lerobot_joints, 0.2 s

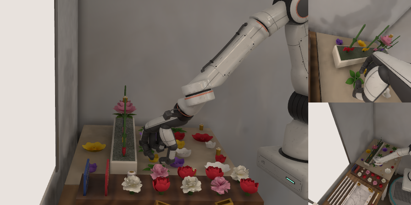R joints -6 15 119 -67 52 95, 587 -62 28, 0 0 -100, 44 -90 0, 13, tips 24 42 154, 25 91 157, 9 62 105, -14 57 94, -30 56 84. Torso joints 430. Base. Camera 1029 1157 553, -32 -92 -24, -95 31 5
{"j1.pos": -6.0, "j2.pos": 15.5, "j3.pos": 119.1, "j4.pos": -66.5, "j5.pos": 52.3, "j6.pos": 94.7, "grip.pos": 9, "thumb_x.pos": 24.4, "thumb_y.pos": 42.3, "thumb_z.pos": 154.4, "index_x.pos": 24.9, "index_y.pos": 91.4, "index_z.pos": 156.6, "middle_x.pos": 8.7, "middle_y.pos": 61.6, "middle_z.pos": 105.4, "ring_x.pos": -14.1, "ring_y.pos": 57.1, "ring_z.pos": 93.6, "little_x.pos": -30.3, "little_y.pos": 55.7, "little_z.pos": 84.4, "t1.pos": 429.7, "forward.pos": 0.0, "left.pos": 0.0, "turn_left.pos": 0.0}

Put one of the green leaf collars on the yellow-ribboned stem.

{"j1.pos": -6.0, "j2.pos": 16.7, "j3.pos": 119.5, "j4.pos": -67.5, "j5.pos": 51.2, "j6.pos": 96.8, "grip.pos": 9, "thumb_x.pos": 24.2, "thumb_y.pos": 42.3, "thumb_z.pos": 154.2, "index_x.pos": 24.9, "index_y.pos": 91.2, "index_z.pos": 156.4, "middle_x.pos": 8.7, "middle_y.pos": 62.0, "middle_z.pos": 105.0, "ring_x.pos": -14.2, "ring_y.pos": 57.1, "ring_z.pos": 93.7, "little_x.pos": -29.9, "little_y.pos": 55.7, "little_z.pos": 84.5, "t1.pos": 429.7, "forward.pos": -0.1, "left.pos": -0.1, "turn_left.pos": 0.0}
